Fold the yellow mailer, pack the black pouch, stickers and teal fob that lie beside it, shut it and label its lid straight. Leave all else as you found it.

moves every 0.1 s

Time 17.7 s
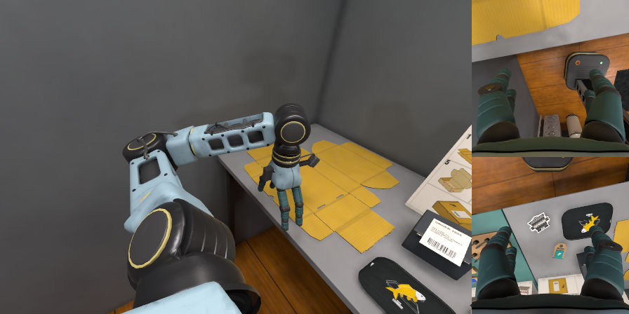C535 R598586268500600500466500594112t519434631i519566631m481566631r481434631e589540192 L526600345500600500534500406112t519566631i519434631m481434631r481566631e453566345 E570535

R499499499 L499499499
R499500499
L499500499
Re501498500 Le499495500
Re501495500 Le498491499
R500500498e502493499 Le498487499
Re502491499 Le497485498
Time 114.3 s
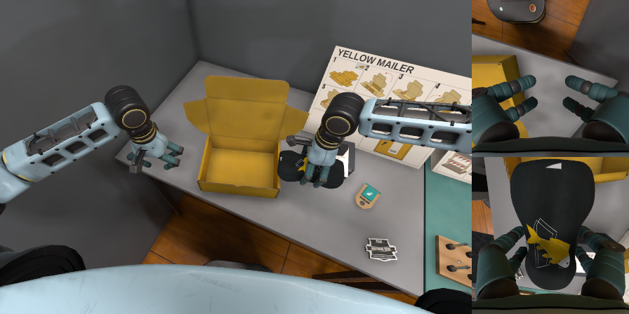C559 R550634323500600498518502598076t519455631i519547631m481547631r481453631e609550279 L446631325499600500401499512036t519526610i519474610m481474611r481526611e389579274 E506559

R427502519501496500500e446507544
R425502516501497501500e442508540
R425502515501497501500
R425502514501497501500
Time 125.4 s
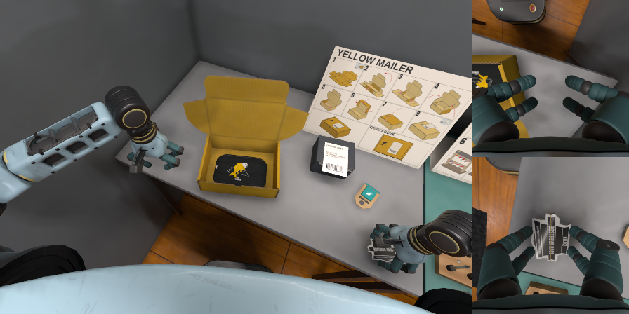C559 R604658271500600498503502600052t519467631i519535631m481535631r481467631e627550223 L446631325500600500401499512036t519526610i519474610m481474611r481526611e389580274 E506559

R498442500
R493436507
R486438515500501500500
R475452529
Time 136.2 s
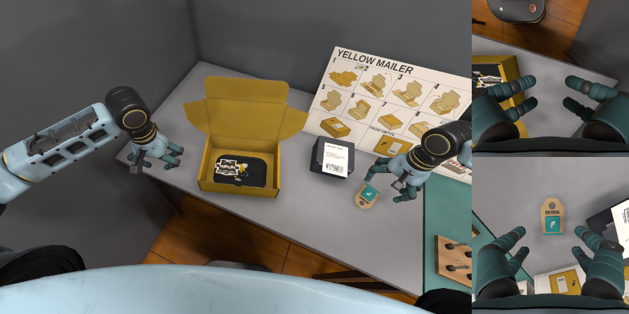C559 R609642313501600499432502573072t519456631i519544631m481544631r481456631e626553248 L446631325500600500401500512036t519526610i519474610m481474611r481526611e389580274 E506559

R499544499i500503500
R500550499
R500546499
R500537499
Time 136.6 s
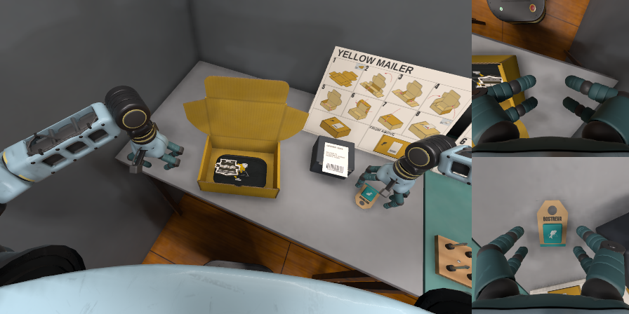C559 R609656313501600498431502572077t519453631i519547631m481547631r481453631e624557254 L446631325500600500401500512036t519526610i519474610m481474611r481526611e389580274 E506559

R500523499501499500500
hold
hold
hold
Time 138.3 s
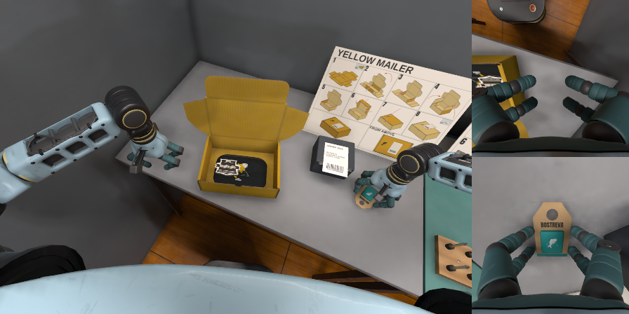C559 R609662313501600499431501572051t519470631i519537631m481537631r481466631e623559256 L446631325500600500401500512036t519526610i519474610m481474611r481526611e389580274 E506559

Rt500499500i500499500m500495500r500505500
Rm500500501r500505500
R500501499r500505500
Rt500503500i500496500m500496500r500503500
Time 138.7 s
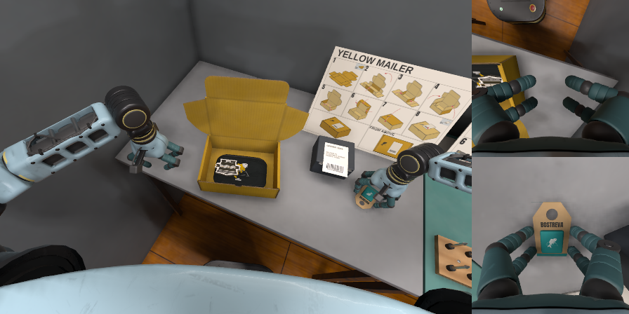C559 R609662313501600499431501572052t519468631i519537631m481536631r481469631e623559256 L446631325500600500401500512036t519526610i519474610m481474611r481526611e389580274 E506559

Rt500507499i500490499m500489499r500509499
Rt500511498i500484498m500483497r500514497
Ri500484498m500483497r500515497
Rt500506499i500489499m500489498r500511498
Rt500504500i500493499m500493499r500507499
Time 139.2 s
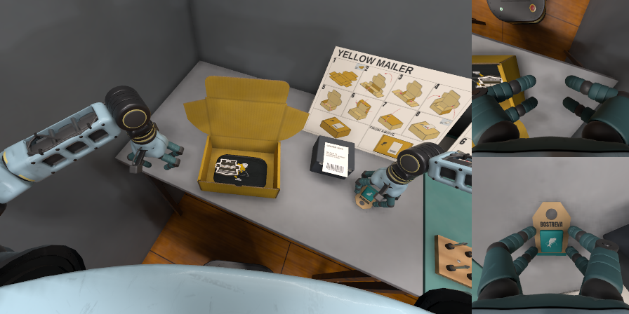C559 R609662314501600499431502572046t519472630i519534631m481533631r481471631e623559256 L446631325500600500401500512036t519526610i519474610m481474611r481526611e389580274 E506559

Rr500505499
hold
hold
hold
R501490498
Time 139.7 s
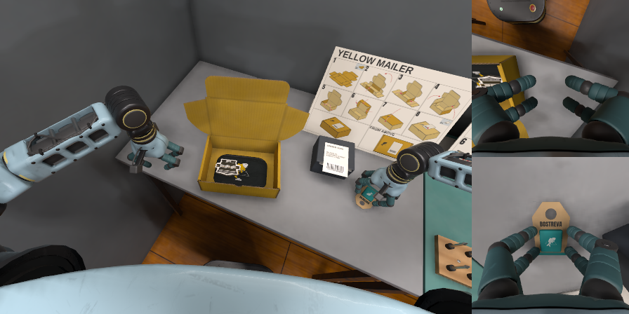C559 R609661314501600499431502572043t519473630i519532631m481531630r481475630e623559256 L446631325500600500401500512036t519526610i519474610m481474611r481526611e389580274 E506559

R501475498
R501454499t500505499i500492499m500492499r500506499
R497438500t500506499i500492499m500492499r500508499
R486433501500496500500t500507499i500491499m500491499r500509499
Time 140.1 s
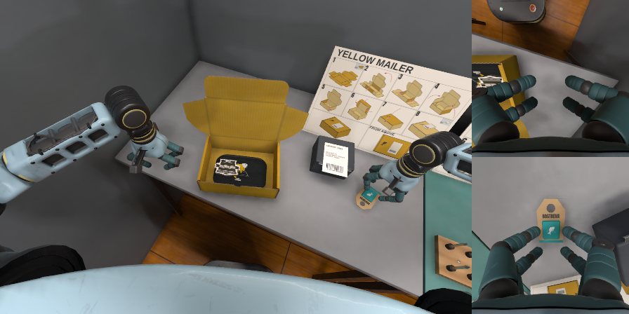C559 R608651313501600499430502572031t519478630i519525630m481524630r481479629e624555251 L446631325499600500401499512036t519526610i519474610m481474611r481526611e388579274 E506559

R479442502500494500500t500502502i500498502m500498502r500501502
R482463502t500501502i500498502m500499502r500501502
R489481501t500502501i500498501m500498501r500501502
Rt500505500i500496500m500496500r500503501
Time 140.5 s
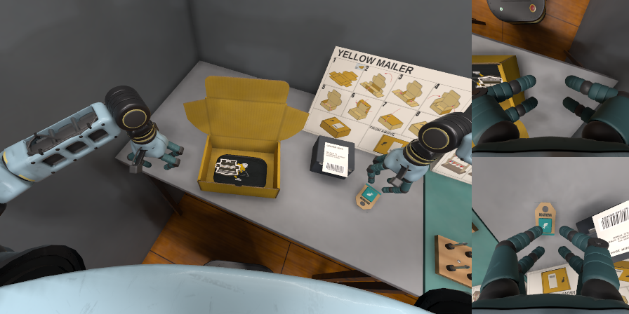C559 R604637314501600499427502568022t519482631i519520631m481520631r481483631e626552248 L446631325500600500401500512036t519526610i519474610m481474611r481526611e389580274 E506559

Rt500505500i500495500m500495500r500504500
Rt500505500i500495500m500496500r500505500
Rt500505500i500495500m500496500r500505500
Rt500505500i500495500m500496500r500505500
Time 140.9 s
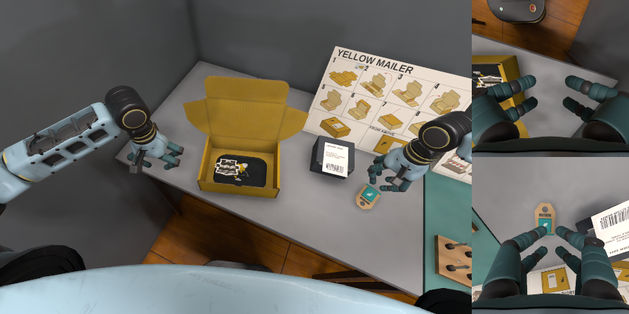C559 R603636314501600499427501568010t519488631i519515631m481515631r481488631e626552248 L446631325500600500401500512036t519526610i519474610m481474611r481526611e389580274 E506559

Rt500505500i500495500m500496500r500505500
Rt500505500i500495500m500496500r500505500
Rt500505500i500495500m500496500r500505500
R501502499t500494500i500505500m500503500r500492500
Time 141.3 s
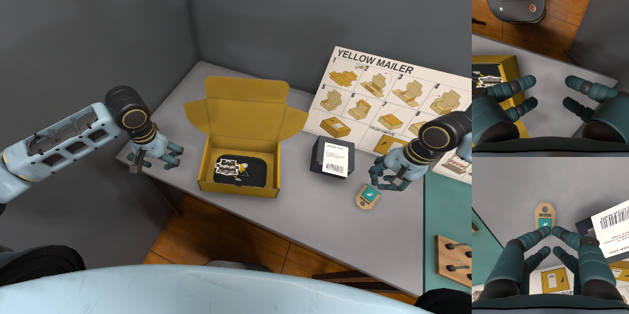C559 R603636314501600499427502568000t519494631i519510631m481511631r481493631e626552248 L446631325500600500401500512036t519526610i519474610m481474611r481526611e389579274 E506559

R505513498501502500500t500479500i500518500m500516500r500479500
R510527498501503500500t500471500i500530500m500528500r500468500
R514540498501504501500t500473500m500525500r500474500
R515548498501504501500
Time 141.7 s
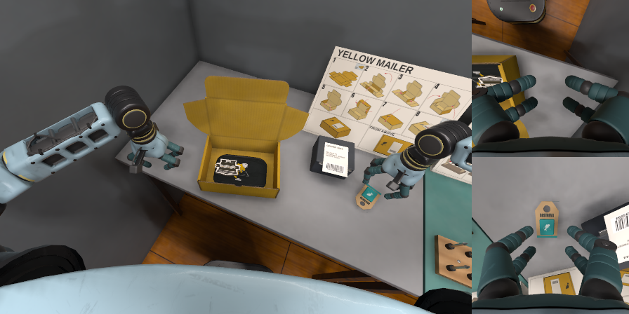C559 R606645314500600499429501570055t519464632i519536631m481535631r481465632e625553249 L446631325500600500401500512036t519526610i519474610m481474611r481526611e389580274 E506559

R512550498r500492499
R507548498501502500500
R503540498
R500530499i500501500
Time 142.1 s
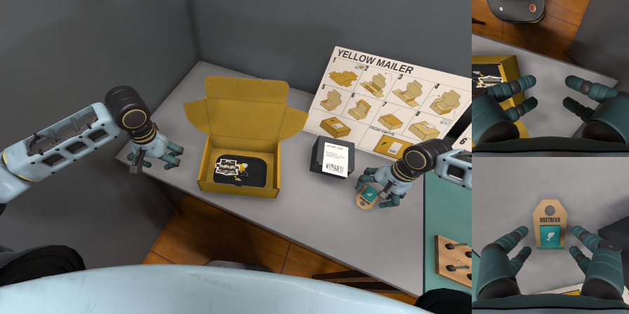C559 R609659314500600500430500572064t519460631i519540631m481540631r481460631e623558253 L446631325500600500401499512036t519526610i519474610m481474611r481526611e389579274 E506559

R500518499
hold
R500503499
hold
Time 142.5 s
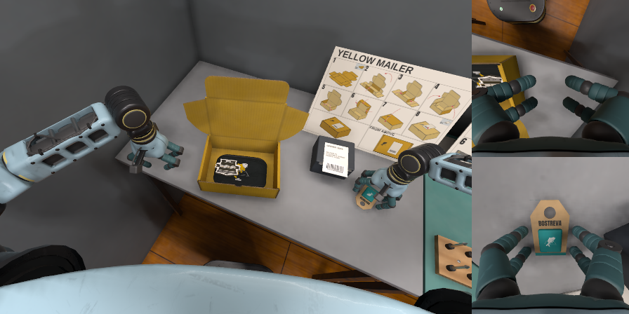C559 R609662314500600500431500572064t519460631i519540631m481540631r481460631e623560255 L446631325500600500401500512036t519526610i519474610m481474611r481526611e389580274 E506559

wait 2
R500500499t500505500i500495500m500495500r500505500
R500498499
Rm500495500r500505500
Rt500505500i500495500m500495500r500505500
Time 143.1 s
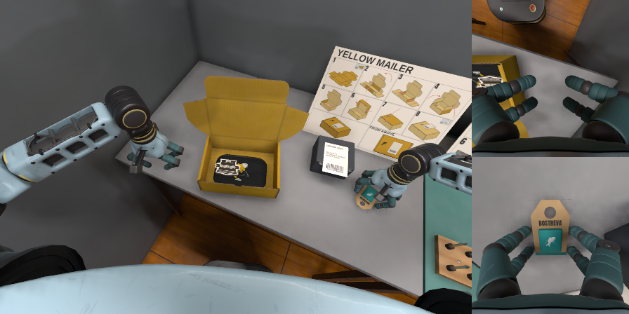C559 R609662314500600500430500572056t519464631i519536631m481536631r481464631e623560255 L446631325500600500401500512036t519526610i519474610m481474611r481526611e389580274 E506559

R499498499t500505500i500495500m500495500r500505500
Rt500505500i500495500m500495500r500505500
Rt500502500i500495500m500499500r500501500
Rt500503499i500495499m500495499r500505499
Rt500507498i500489498m500489498r500511498
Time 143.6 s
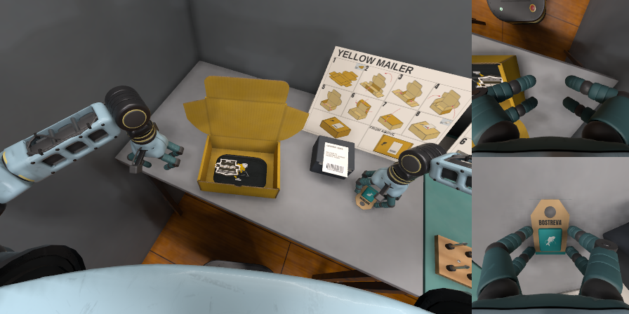C559 R609662314500600500430500572050t519467631i519533631m481533631r481467631e623560255 L446631325500600500401500512036t519526610i519474610m481474611r481526611e389579274 E506559

Rt500508498i500488498m500487498r500513498
Rt500505499i500492499m500492499r500508499
Rt500505500i500492499m500492499r500508499
Rt500506500i500492499m500493499r500507499
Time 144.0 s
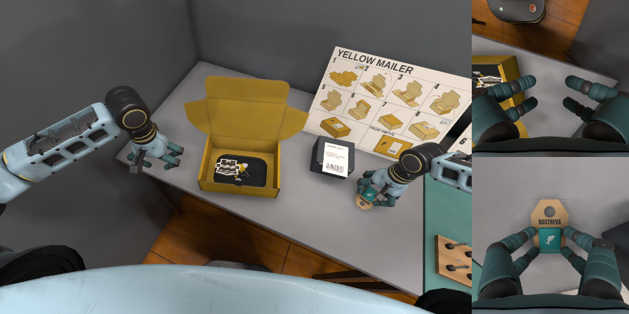C559 R609661314500600500431500572036t519473630i519525630m481525630r481474630e623560255 L446631325500600500401500512036t519526610i519474610m481474611r481526611e389580274 E506559

Ri500492499m500492499r500509499
Rt500506499i500491498m500491498r500510498
Rt500507499i500490498m500490498r500511498
Ri500489497m500488497r500513497
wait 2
R500494499
R500485499
R500468499
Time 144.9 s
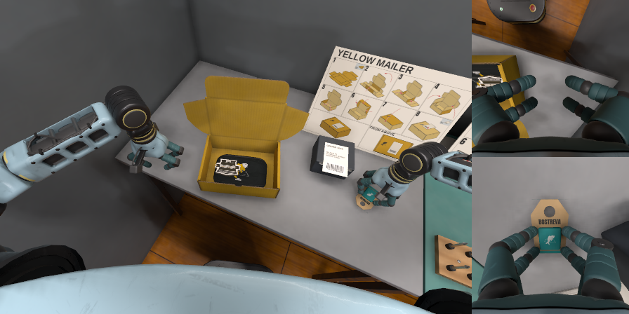C559 R609660314500600500431500572034t519474631i519525630m481525630r481474630e623559254 L446631325500600500401500512036t519526610i519474610m481474611r481526611e389580274 E506559

R499453499
R495441499500499500500
R488437501500496500500
R471446504500491500500e502486498
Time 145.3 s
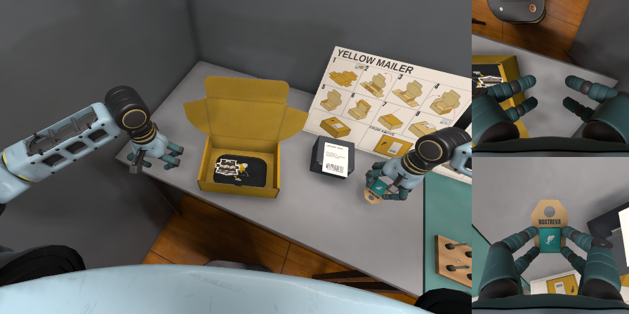C559 R608647314500600501430500572034t519474631i519525630m481525630r481474630e625554248 L446631325500600500401500512036t519526610i519474610m481474611r481526611e389579274 E506559

R454461507499486500500
R439477510499481500500
R432488510499479500500
R429494511500478500500
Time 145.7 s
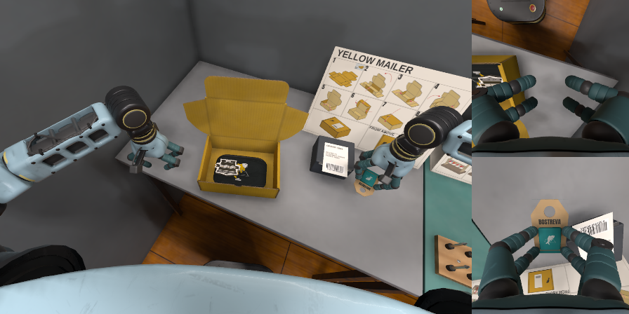C559 R592635317500600500419500559034t519474631i519525630m481525630r481474630e624552253 L446631325500600500401499512036t519526610i519474610m481474611r481526611e389580274 E506559

R428497511500477500500
R427499511500478501500e477504548
R427499512500480501500e473504549
R427500513500482501500e468505550
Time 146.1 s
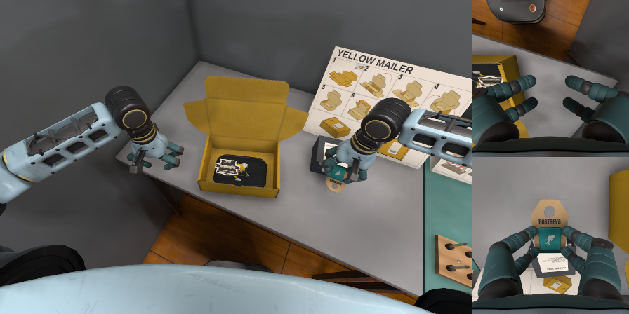C559 R570634321501600500408501538034t519474631i519525630m481525630r481474630e618554266 L446631325499600500401499512036t519526610i519474610m481474611r481526611e389580274 E506559

R427501513500484501500e464505549
R428501514500487501500
R428501515501490501500
R428501515501491500500
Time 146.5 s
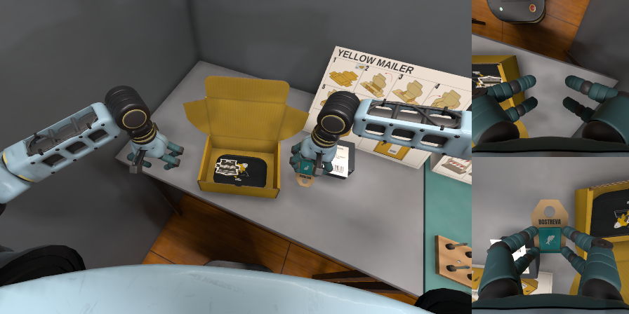C559 R549634325500600499403500524034t519474631i519525630m481525630r481474630e607556281 L446631325500600500401499512036t519526610i519474610m481474611r481526611e389579274 E506559

R428502515501492500500
R428502515501492501500e443507536
R430502516501493501500
R439502514501494501500
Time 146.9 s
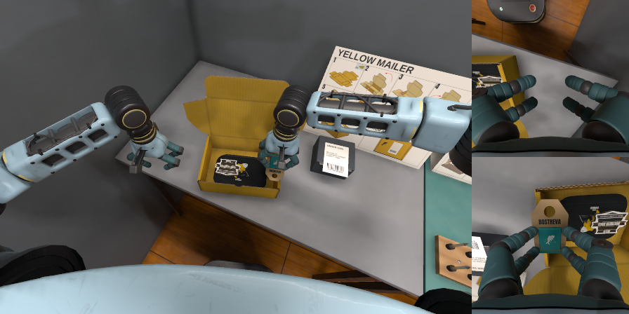C559 R527635330500600500401501516034t519474631i519525630m481525630r481474630e590558293 L446631325500600500401499512036t519526610i519474610m481474611r481526611e389579274 E506559

R450501511501495501500
R467501507
R483500503
hold
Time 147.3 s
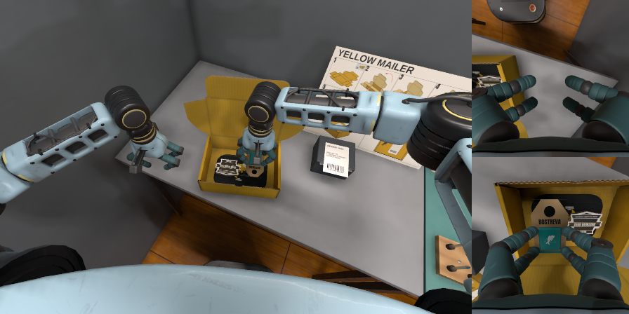C559 R514636333500600500401500511034t519474631i519525630m481525630r481474630e579560297 L446631325500600500401500512036t519526610i519474610m481474611r481526611e389579274 E506559

hold
hold
hold
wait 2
R502499499
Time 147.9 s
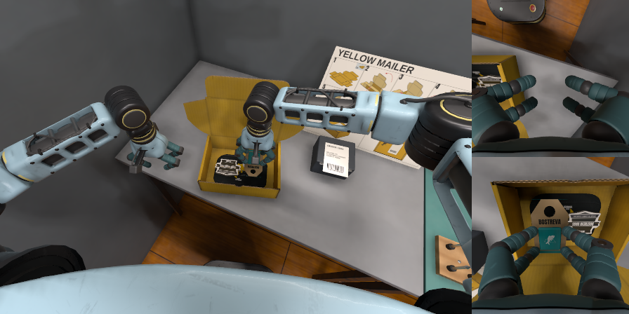C559 R513636333500600500401500511034t519474631i519525630m481525630r481474630e578560297 L446631325500600500401500512036t519526610i519474610m481474611r481526611e389579274 E506559

R503500499
hold
hold
hold
hold
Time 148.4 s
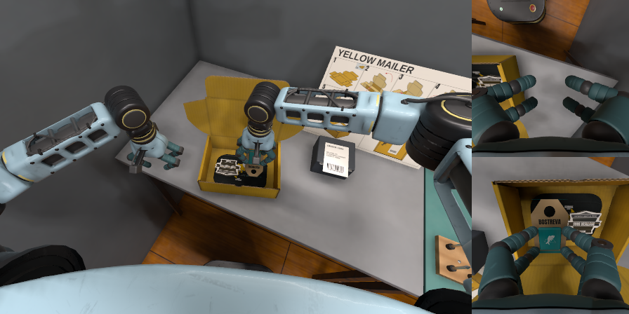C559 R514636333500600500401500511034t519474631i519525630m481525630r481474630e579560297 L446631325500600500401500512036t519526610i519474610m481474611r481526611e389579274 E506559

R501513500
R501527502500499500500
R501540502
R501545502
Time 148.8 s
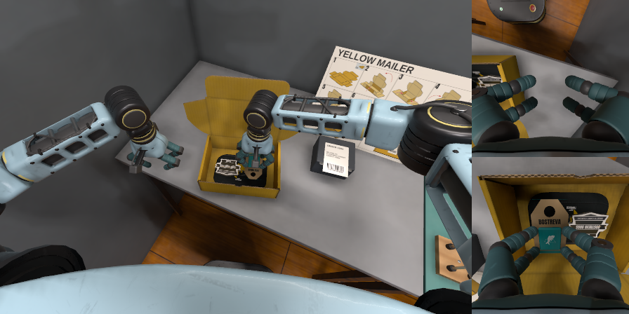C559 R514644334500600500401500510034t519474631i519525630m481525630r481474630e577563297 L446631325500600500401500512036t519526610i519474610m481474611r481526611e389579274 E506559

R501541500
R501533499
R501520499
hold
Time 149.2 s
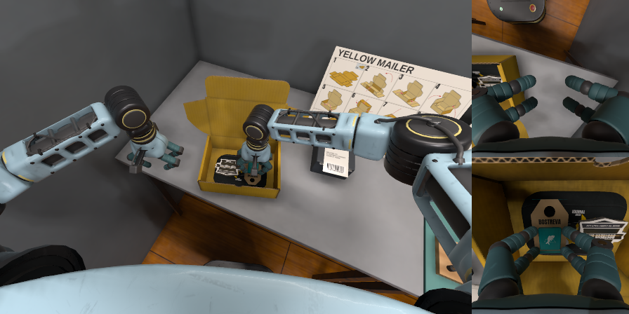C559 R514654334500600500401500510034t519474631i519525630m481525630r481474630e574569296 L446631325500600500401500512036t519526610i519474610m481474611r481526611e389579274 E506559

R501503499
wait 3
Rt500506499i500491498m500490498r500510498
Rt500499500i500499500m500499500r500502500
Rt500491501i500509501m500509501r500492501
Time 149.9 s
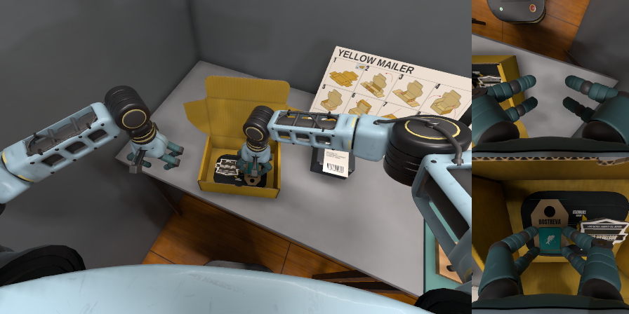C559 R514654334500600500401500510034t519474631i519525630m481525630r481474631e574570296 L446631325500600500401500512036t519526610i519474610m481474611r481526611e389579274 E506559

Rt500488501i500513501m500513501r500488501
Rr500488500
Rt500495500
hold
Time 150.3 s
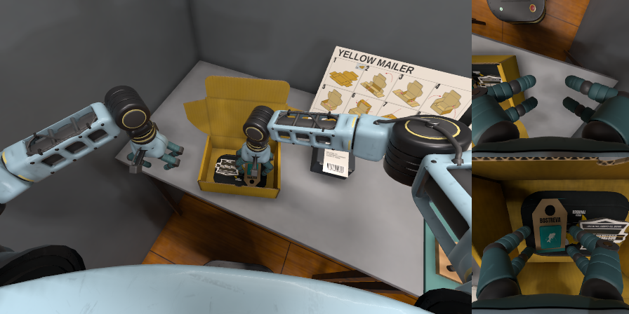C559 R514654334500600500401500510057t519463632i519536631m481536631r481463631e574570296 L446631325500600500401500512036t519526610i519474610m481474611r481526611e389579274 E506559

Rr500499500
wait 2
R501488499t500505500i500495500m500495500r500505500e501490503
R500475498e504485504
R500459498t500505500i500495500r500505500
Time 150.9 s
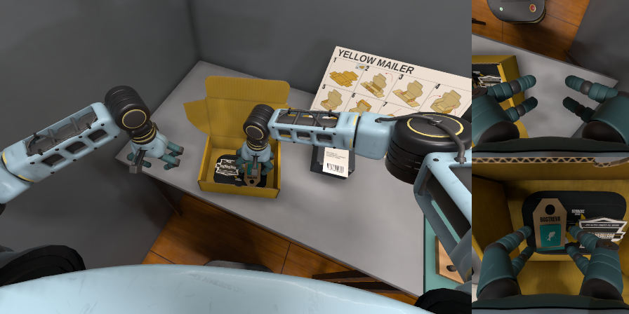C559 R514652334500600501401500510053t519466631i519535631m481535631r481465631e574568296 L446631325500600500401500512036t519526610i519474610m481474611r481526611e389579274 E506559

R498449496t500505500i500495500m500495500r500505500
R496439496500498500500t500505500i500495500m500495500r500505500
R493432497499496500500t500503499i500496499m500496499 L503500499
R492428499499492500500t500506498i500490498m500490498r500510498e502466505 L512502500
